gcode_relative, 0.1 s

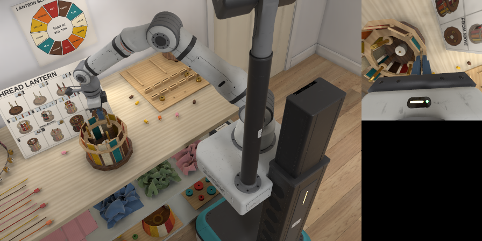R 511 422 143, 0 0 -100, 91 -41 0, 4. Base. Camera -519 619 1092, 61 -33 -72, -56 -83 -9

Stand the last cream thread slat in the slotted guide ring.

G91 G1 X0.1 Y-0.1 Z-2.2 A0.0 B0.0 C0.0 S0.0
